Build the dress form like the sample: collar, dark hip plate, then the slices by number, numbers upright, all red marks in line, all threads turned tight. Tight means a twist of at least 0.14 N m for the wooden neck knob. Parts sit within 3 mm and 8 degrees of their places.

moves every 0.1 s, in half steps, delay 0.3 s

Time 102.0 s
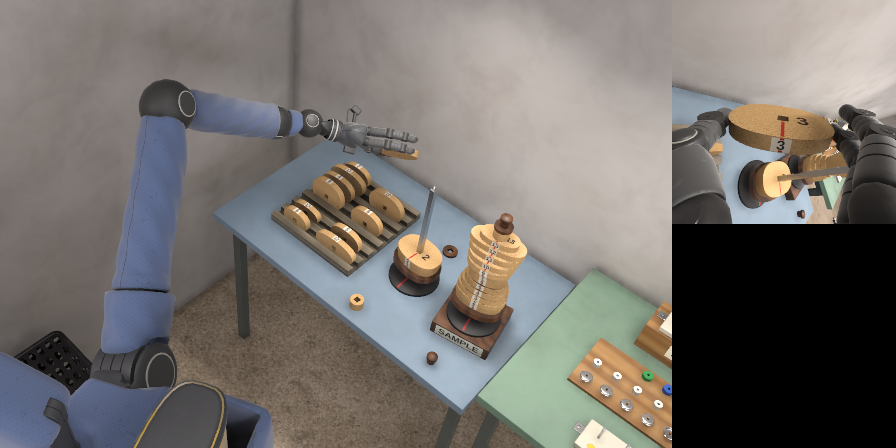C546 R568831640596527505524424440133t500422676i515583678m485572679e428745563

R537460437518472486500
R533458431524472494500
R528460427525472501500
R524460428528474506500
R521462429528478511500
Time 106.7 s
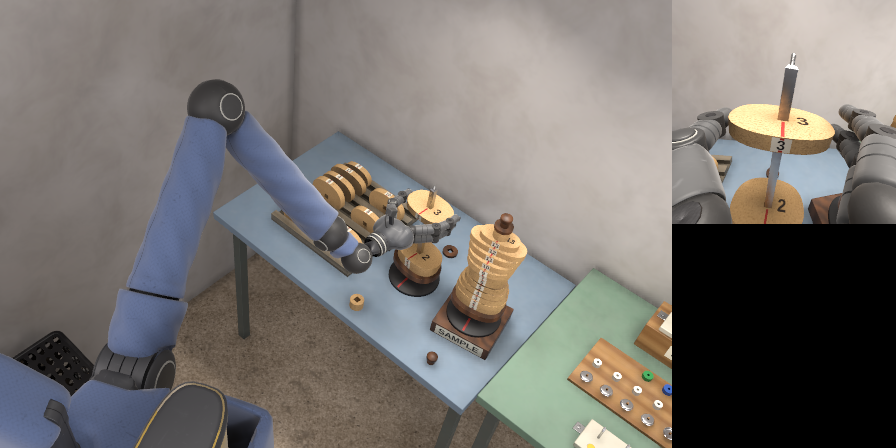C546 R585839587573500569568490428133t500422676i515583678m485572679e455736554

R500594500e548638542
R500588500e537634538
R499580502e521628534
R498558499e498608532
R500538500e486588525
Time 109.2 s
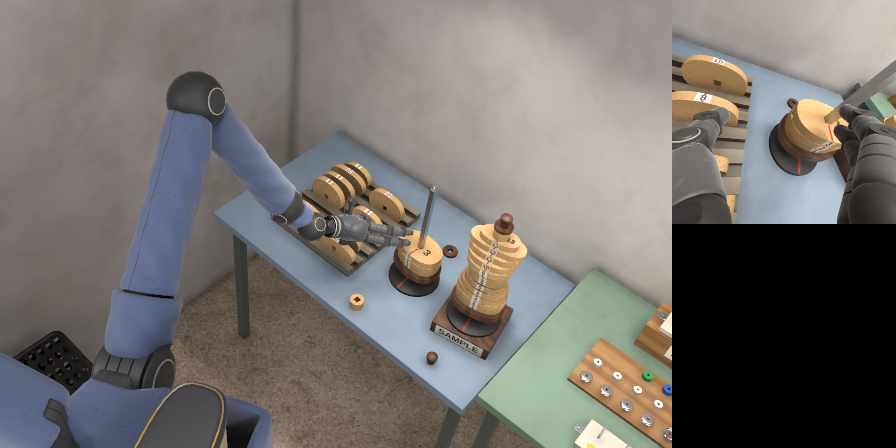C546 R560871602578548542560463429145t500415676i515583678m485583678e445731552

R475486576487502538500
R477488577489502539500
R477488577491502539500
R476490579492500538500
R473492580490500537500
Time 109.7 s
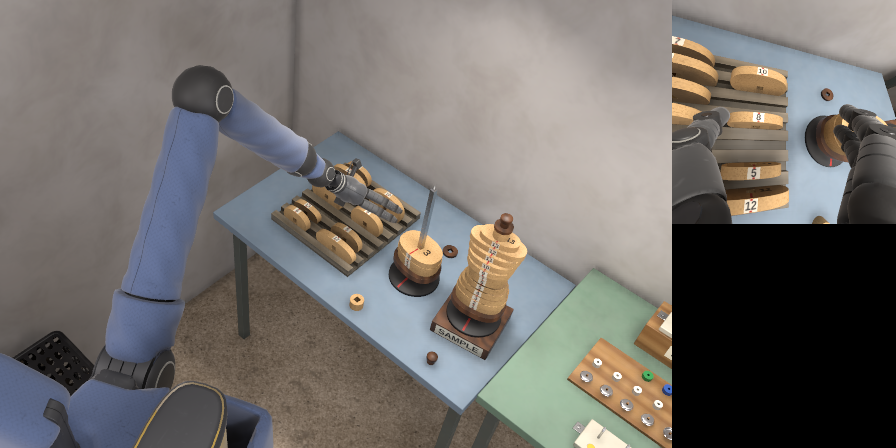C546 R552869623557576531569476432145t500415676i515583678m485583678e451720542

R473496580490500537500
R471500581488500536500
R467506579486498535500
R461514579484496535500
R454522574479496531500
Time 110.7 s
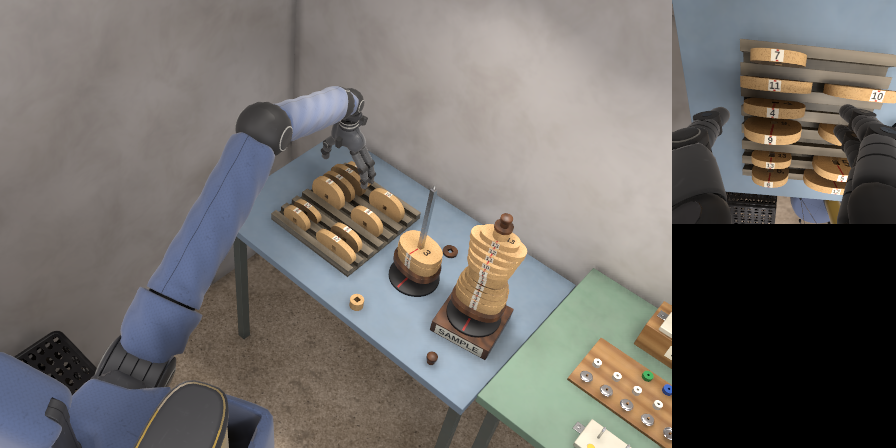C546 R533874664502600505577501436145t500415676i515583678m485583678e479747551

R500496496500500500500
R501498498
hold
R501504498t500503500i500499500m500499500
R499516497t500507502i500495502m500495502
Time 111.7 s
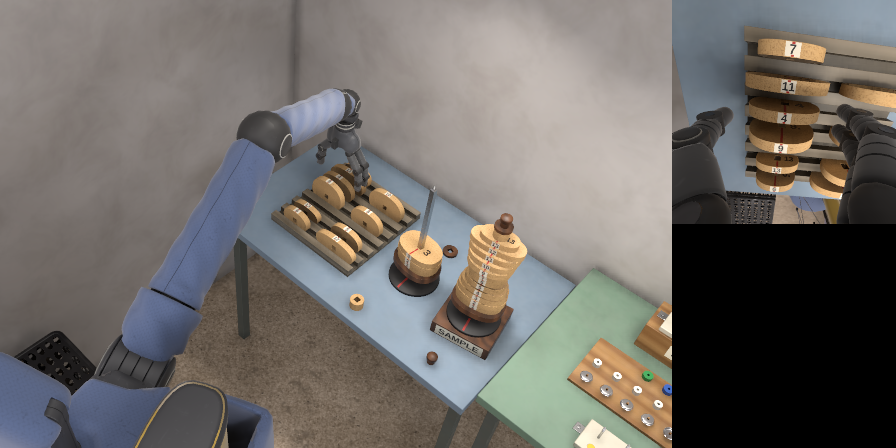C546 R530881666500600500578500437137t500420677i515579679m485579679e479757557

R499538497500500500500t500495498i500503498m500503498
R499526497t500502500i500499500m500500499
R501508498t500496499i500503499m500502499
R499498497m500501499
hold
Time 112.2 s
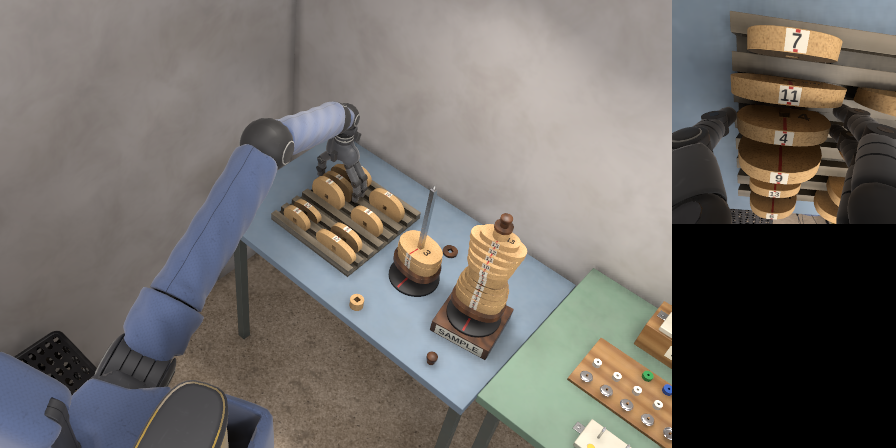C546 R530893666500600500578500437129t500424678i515575679m485576679e481764560

hold
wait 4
Rt500507501m500487502
Rm500485503
Rm500486502
Rt500505500m500487501
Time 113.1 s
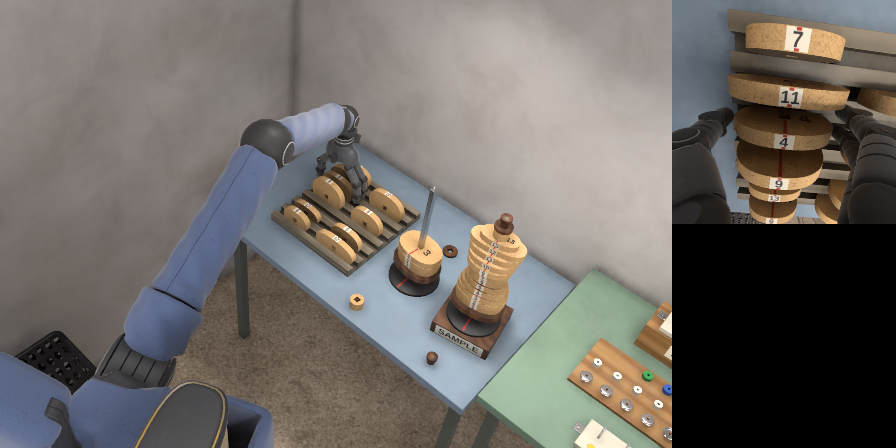C546 R530894666500600500578500437134t500421677i515577678m485577678e481765560

Rt500504500m500485501
Rt500505500m500487501
hold
Rt500507501m500490501
hold
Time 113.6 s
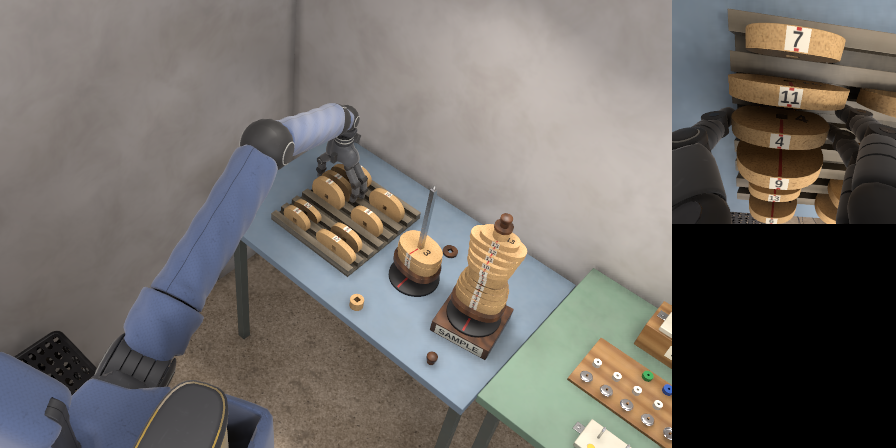C546 R530894666500600500578500437124t500424677i515577678m485566680e481765560

hold
R499476497
R499452497
R501426498
R501412496
R504402491500502496500
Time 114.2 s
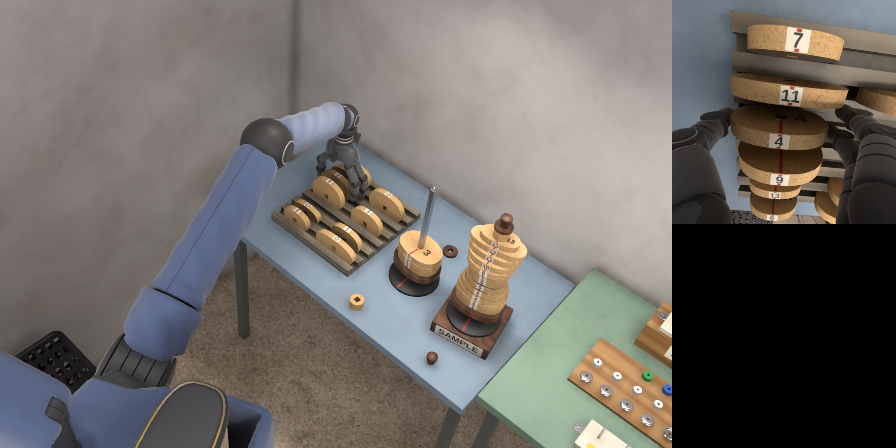C546 R530892666500600500578500437125t500424677i515577678m485565680e480764560

R508400484501504487500
R516416474502508477500e454450493
R519438469503510471500e441456498
R522452466502510467500e426466508
R527454463501510464500e418472511
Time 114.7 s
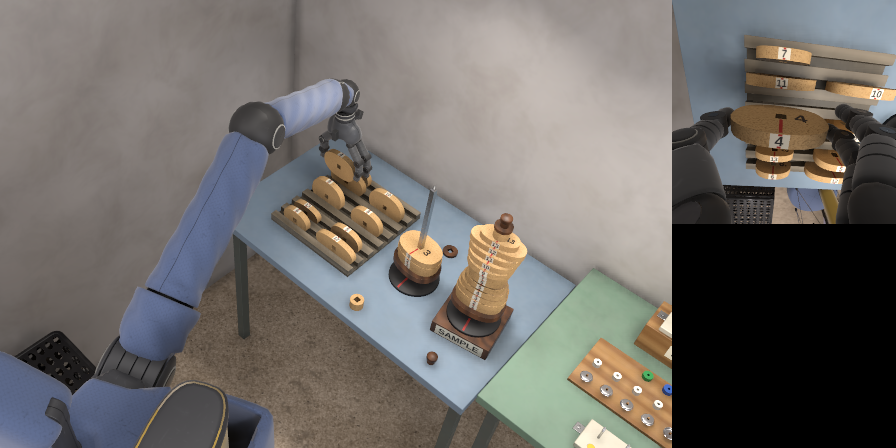C546 R532868664507600501576495436125t500424677i515577678m485565680e475750555

R530454462504510463500
R532452461504508463500
R535450460504508461500
R536450458506506462500
R538450459508504462500
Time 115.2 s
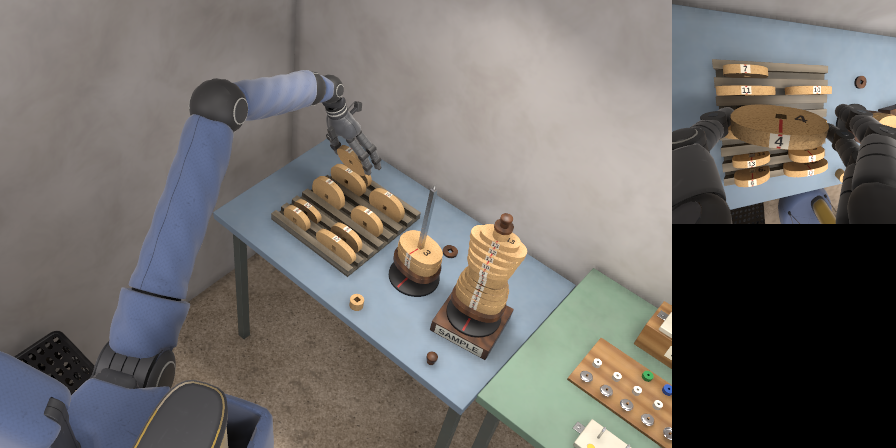C546 R540856655537593502565475429125t500424677i515578678m485565680e456735553

R543450457508504462500
R547448456508502462500
R550446455510500463500
R553444452512496464500
R554444448514494465500
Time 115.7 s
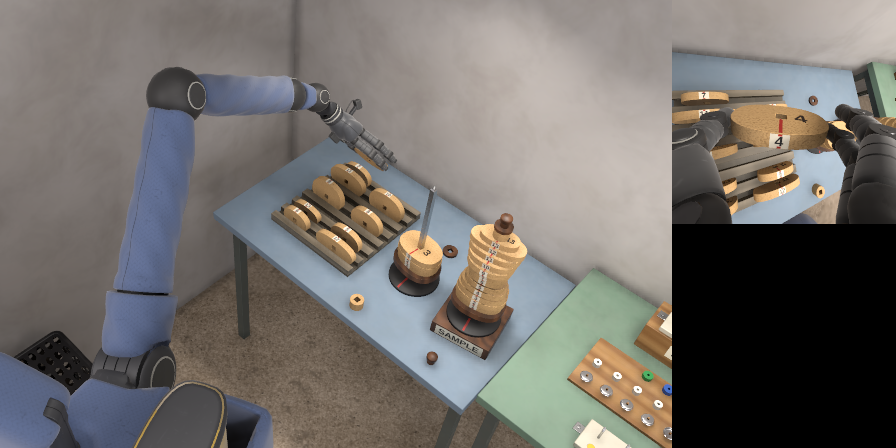C546 R551843644566575505551460424125t500424677i515578678m485565680e435729552

R557444447516492465500
R558442445518490466500
R559442442519486469500
R558444439519482473500
R557446436522480476500
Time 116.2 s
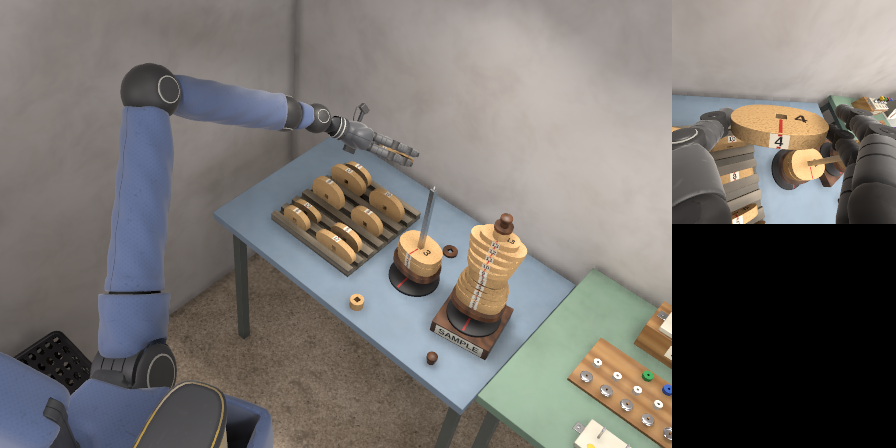C546 R566827632586548517541455421125t500424677i515578678m485565680e423727551

R554446433523480479500
R549452429525478484500
R542454426527476487500
R532460422529476492500
R525464420529476496500e536498495
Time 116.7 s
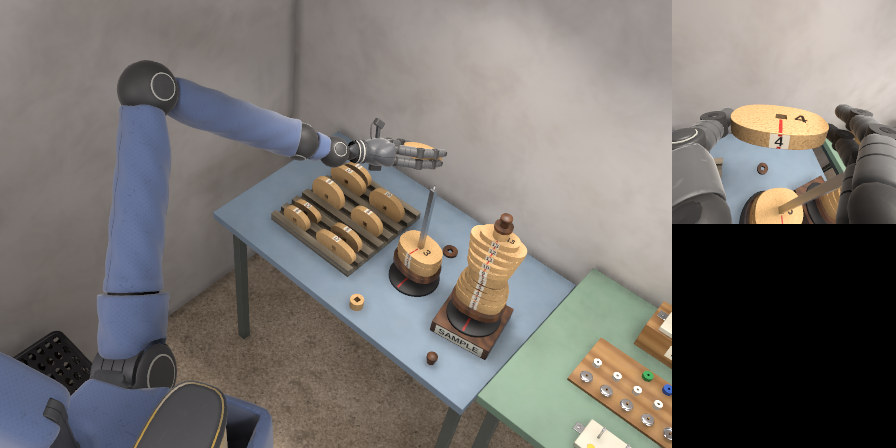C546 R580813616589523539546461420125t500424677i515578678m485565680e422723548

R515470418532478502500e516524519
R506474419531480503500e510534530
R498478428528482505500e521520517
R495484440523486507500
R498490461513492505500
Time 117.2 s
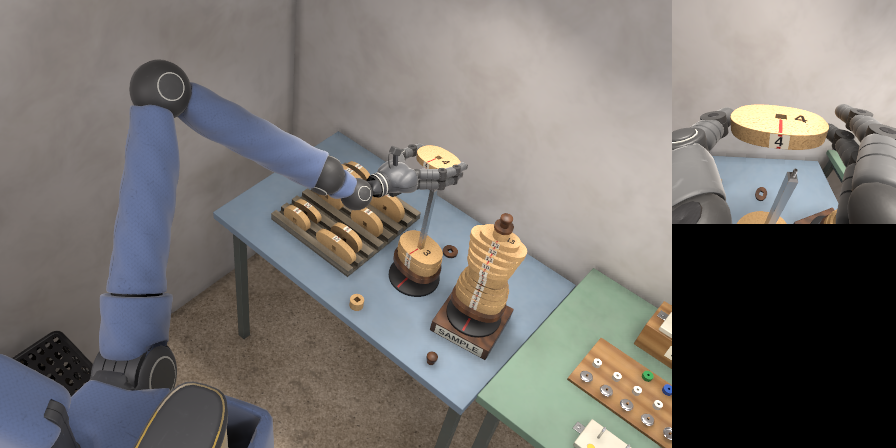C546 R586803596579506561561482423125t500424677i515578678m485565680e429721546

hold
hold
hold
R499514497501500498500
R497534497
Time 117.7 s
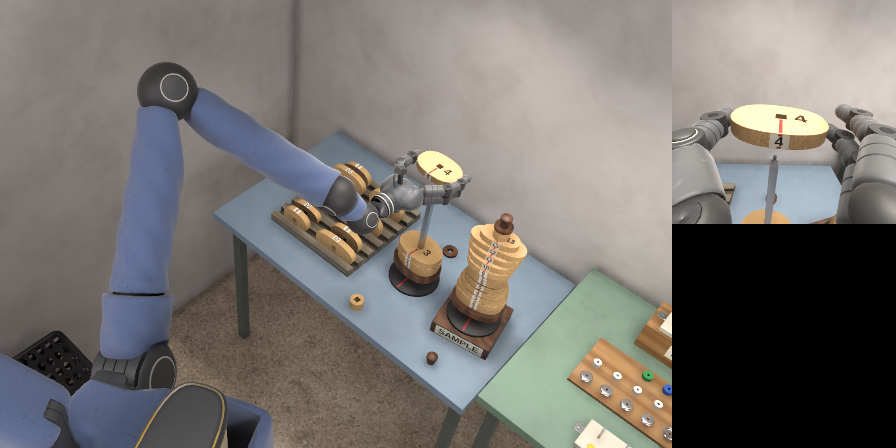C546 R586800586573500568568494427125t500424677i515578678m485565680e432723548

R498548499501502498500
R498550499
R499544497
R500536496e536508501
R500526496e530506501
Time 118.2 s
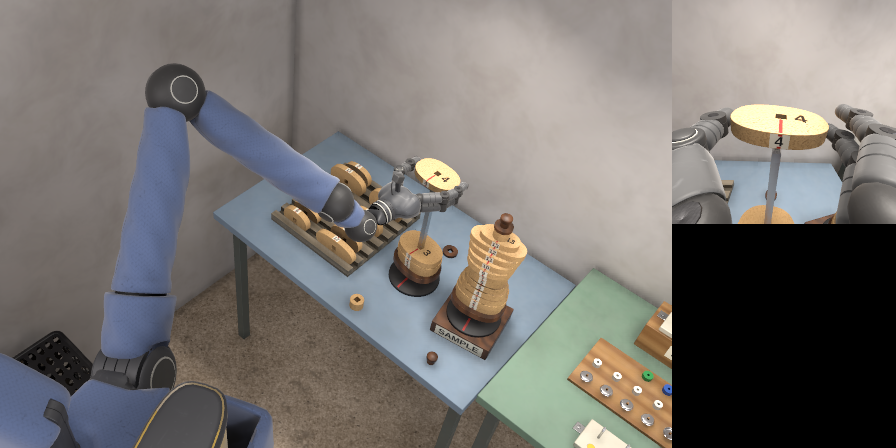C546 R585808586574500567567494426125t500424677i515578678m485565680e436724548

R499516497e523504501
R499506497e516504502
Re510504502
hold
hold
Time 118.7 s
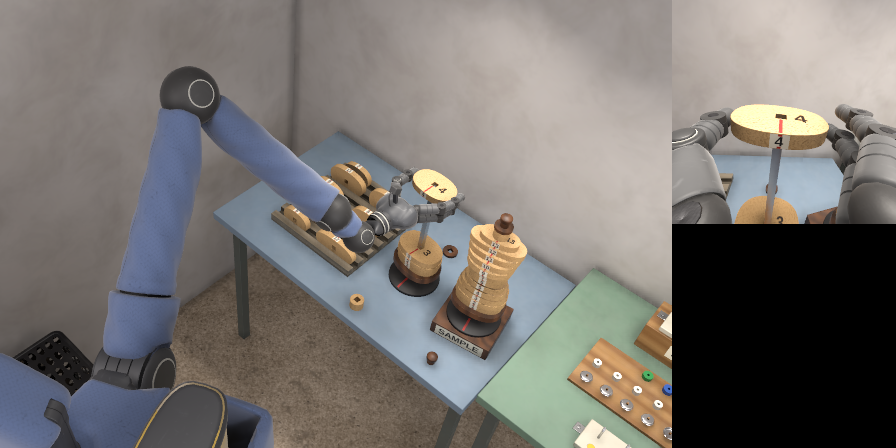C546 R585817586574499567567494426125t500424677i515578678m485565680e443725548

R501518498
R501542498e548510499
R501566498e572514496
R501580498e589524496
R501588498e582550515
R501590498e566574534
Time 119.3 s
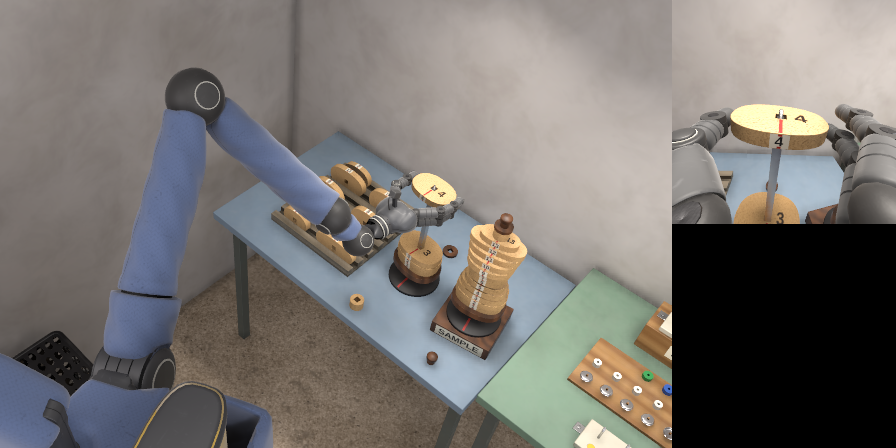C546 R585821586574500567567493426125t500424677i515578678m485565680e447726548

R498590499e561590541
R498590499e564598540
R498588499e559610542
R501586498e547620544
R501580498e547612533
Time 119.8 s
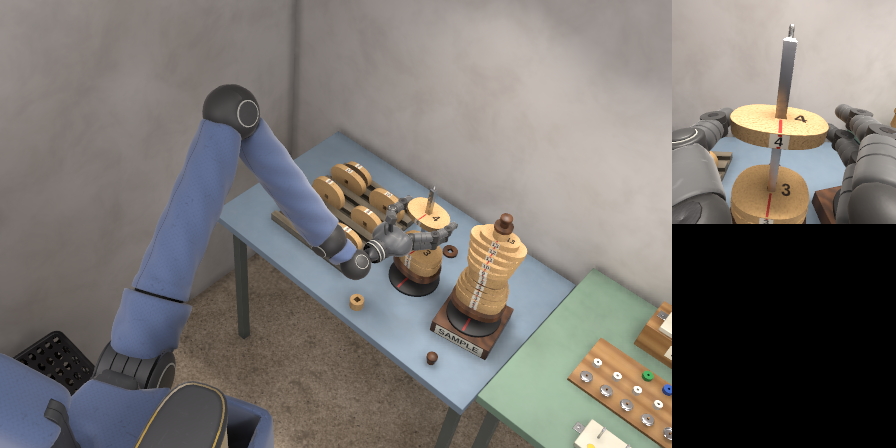C546 R585845586574500568568493427125t500424677i515578678m485565680e464740554

R498570499e548596521
R498550499e529578520
R499532497e505564521
R499514497e496542516
hold
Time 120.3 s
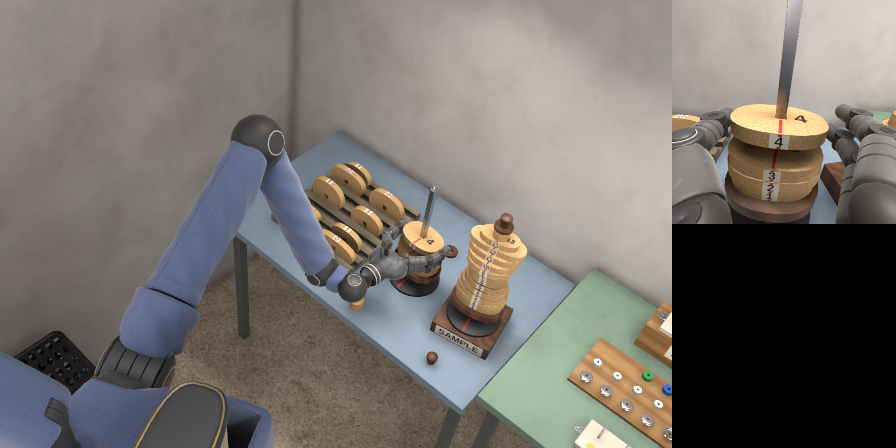C546 R585867586574500568568494427125t500424677i515578678m485565680e477766562

hold
hold
R482492485501502503500t500503501m500495501e487502506
R469488471502504507500t500501500m500500501e478492507
R461496468504510517500t500498500i500502500m500501500
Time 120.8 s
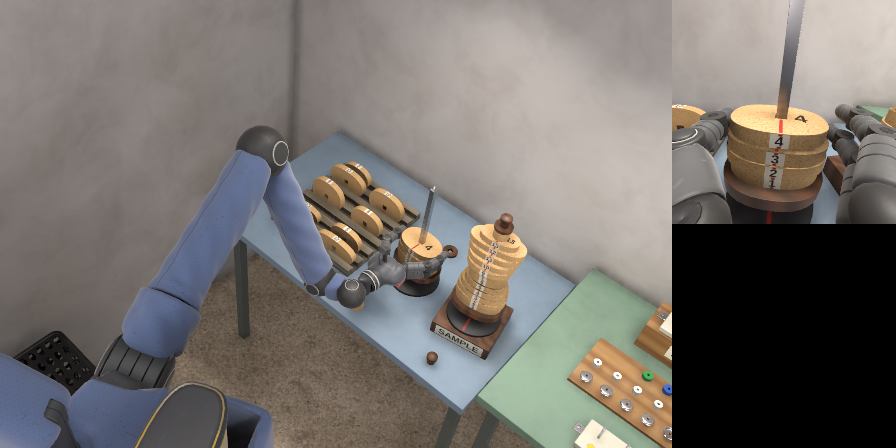C546 R585872586574500568567493427125t500424677i515578678m485565680e478774564

R461506474507514526500t500496500i500503500m500502500
R463516484507516533500t500496500i500502500
R464522493501516535500t500496500i500499500m500505499
R460522504499516536500t500499500i500498500m500507499e475400458
R457520511494514536500i500498500m500508498e480402453
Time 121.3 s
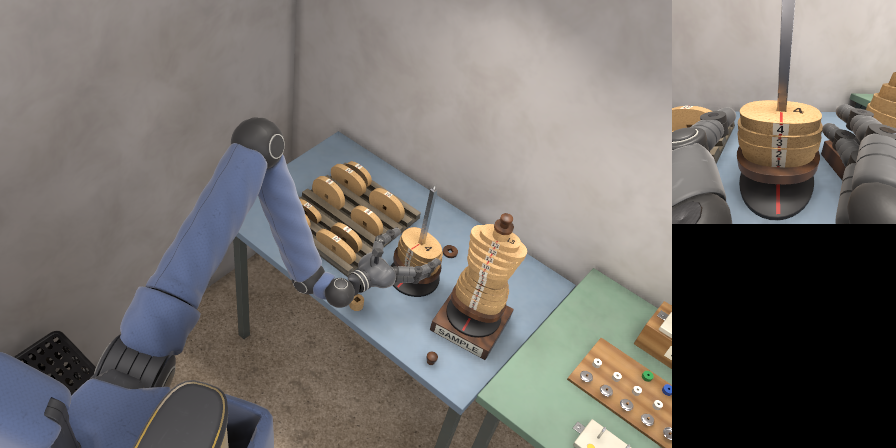C546 R579872581577506563563502422128t500423677i515579678m485567681e475765562

R456516519490512537500m500506498e484406449
R456512526486510535500e489412446
R455508534484506537500m500502499
R454504540482504536500
R455500545478502534500m500501500
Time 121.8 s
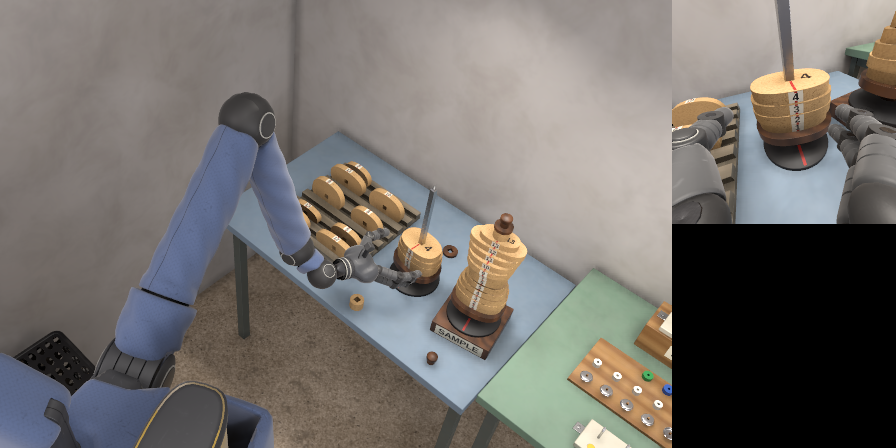C546 R569879583580531551548518414134t500420677i515578678m485576679e470740551

R455500549475498531500
R457496550475494531500
R461494551474492528500
R463490550475490527500e518484477
R465490546473488526500
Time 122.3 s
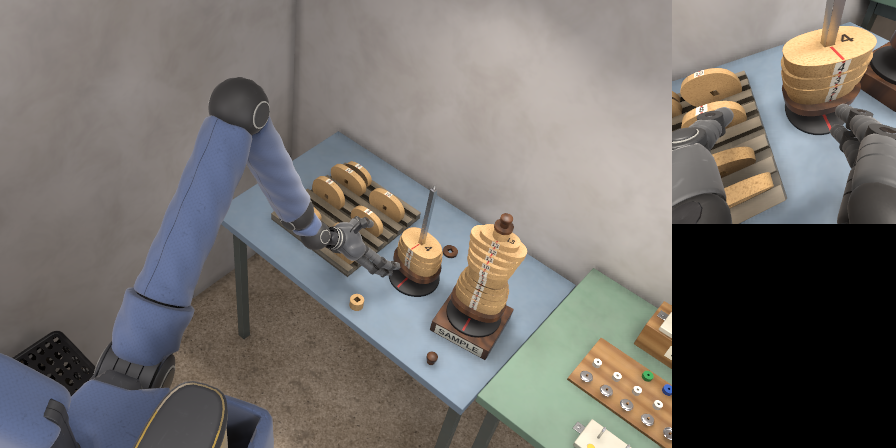C546 R556882594568561540540515410135t500420677i515578678m485578678e469722538

R468490543473486526500
R471490542473484524500
R472490539476482523500
R474488533477482521500
R478486528479480522500
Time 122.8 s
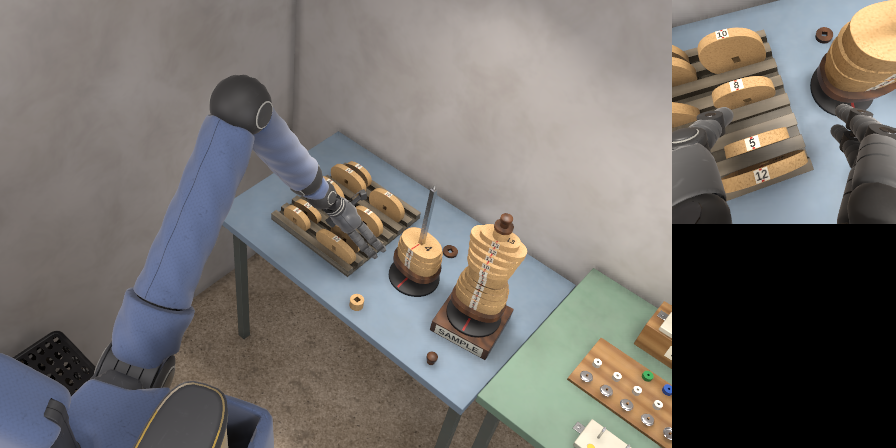C546 R546881607548583528546503411135t500420677i515578678m485578678e471716531

R480486524479478522500
R485488516479478522500
R491488507481476522500
R496488500482474523500
R497488492485476522500
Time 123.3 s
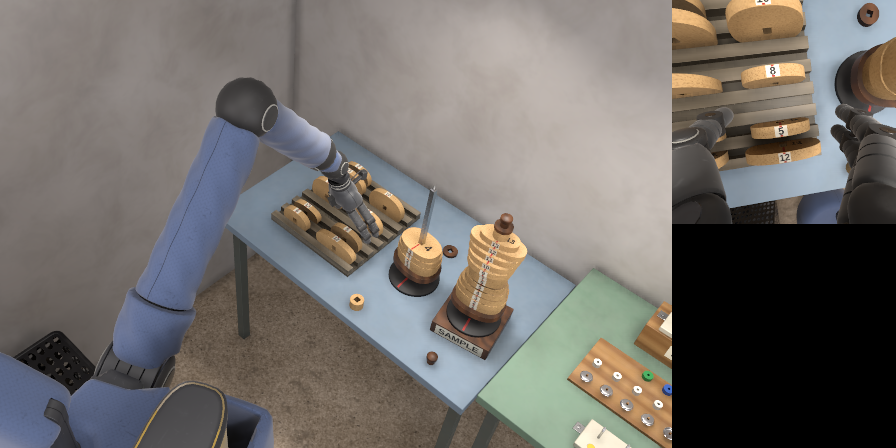C546 R539879616526595515561496421135t500420677i515578678m485578678e473718532

R499490485488478521500
R500492483489480517500
R502494490494488510500
hold
hold
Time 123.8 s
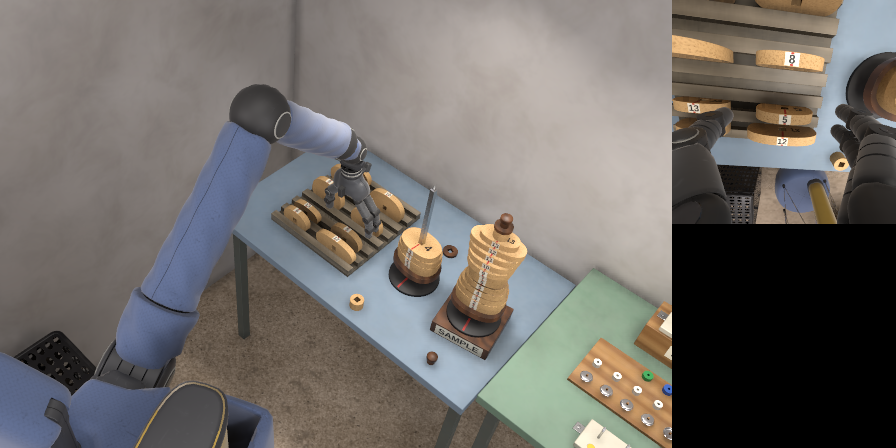C546 R537877615505600503578498437135t500420677i515578678m485578678e480722531

hold
R498506499t500505500i500496500m500495500
R498516499
R498524499t500504500i500496500m500495500
R496524499t500502500i500496500m500496500
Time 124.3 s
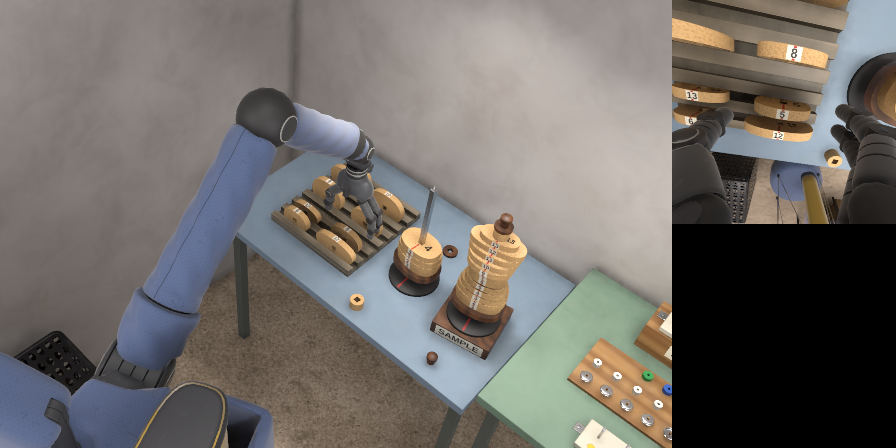C546 R537877614500600500581500442135t500420677i515578678m485578678e483723531

R496528499t500502500
R497532497t500502500
R498538499t500501500i500498500m500498500
R498542499t500505501i500495501m500494501
R499542497t500501500i500499500m500499500
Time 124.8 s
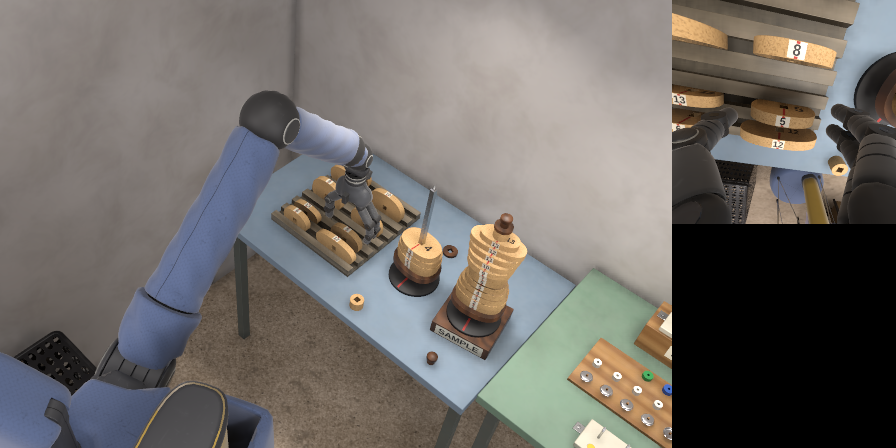C546 R537884614500600500581500441122t500427677i515572678m485571678e484726534

R499534497i500501500m500501500
R499516497
hold
Rm500501500
R498496499
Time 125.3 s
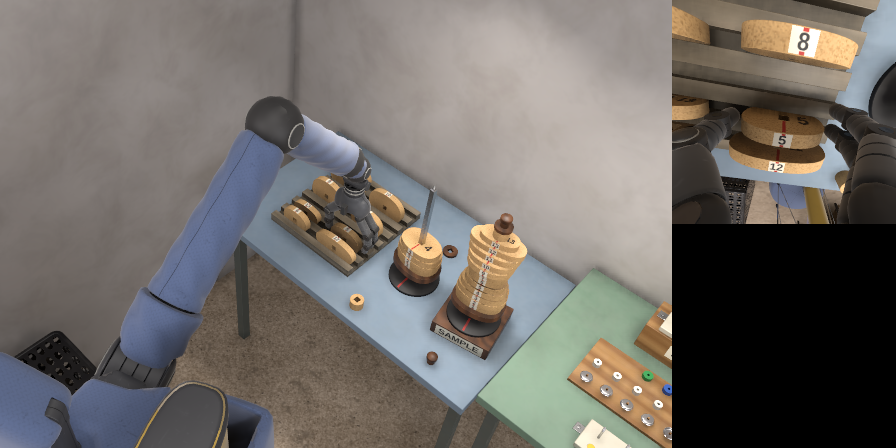C546 R537895614500600500581500441118t500429677i515570678m485569678e486733538

hold
hold
Rt500511501m500484502
hold
Rt500510500m500484501
Rt500509500m500484500
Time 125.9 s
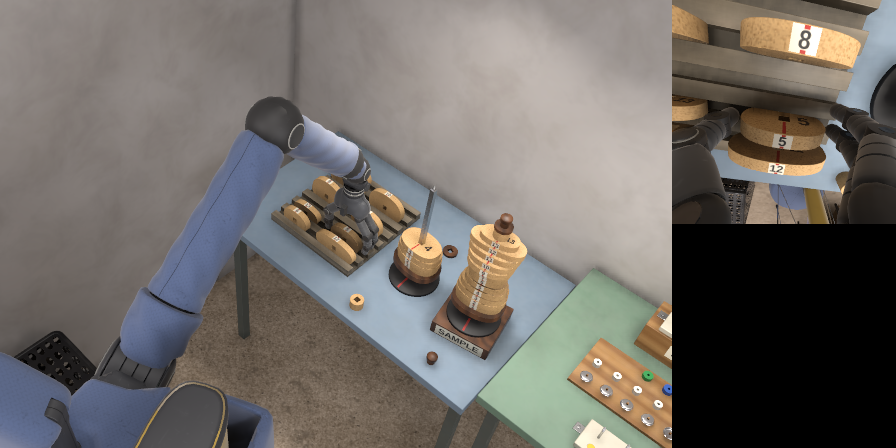C546 R537895614500600500581500441119t500429677i515570678m485570678e486733538

Rt500512500
Rt500515500
Rt500518501
Rt500520501
Rt500520501
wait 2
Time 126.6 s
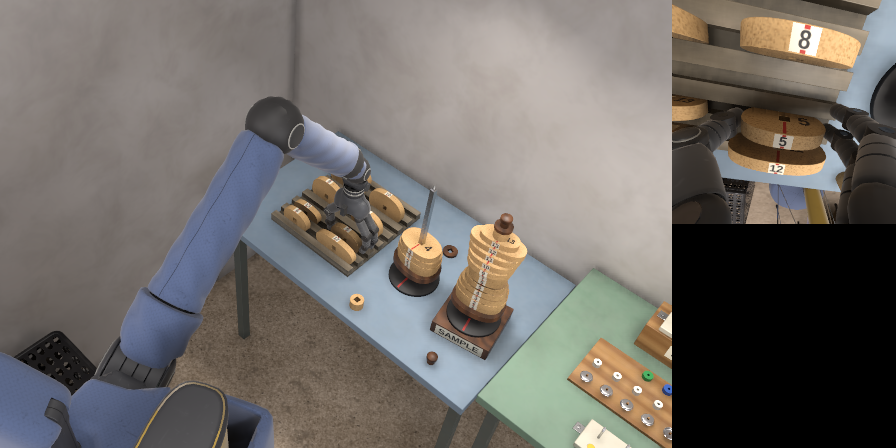C546 R537895614500600500581500441107t500437677i515570678m485563680e486733538

R498476499
R499452497
R499426497
R501410498501502498500
R505404504501504487500e463462485
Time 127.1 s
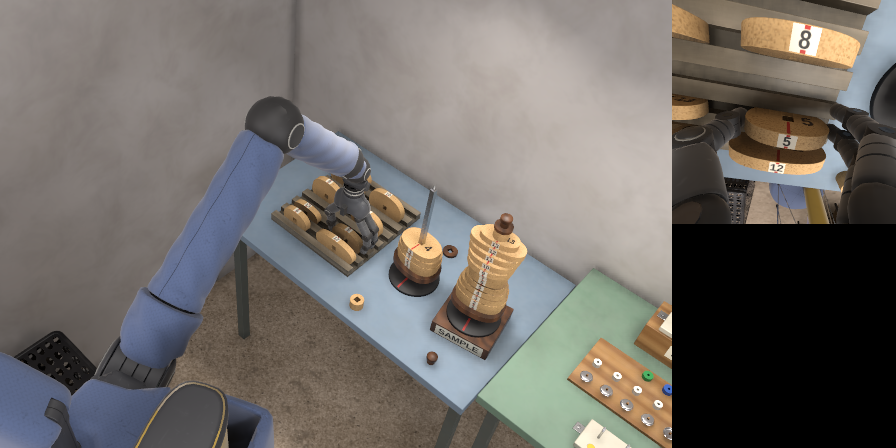C546 R537894614500600500581500441105t500441679i515570678m485567679e486732538

R510410513502506477500e438464499
R512428518505506470500
R514448518506508464500
R518456520506508462500
R521456519506508462500
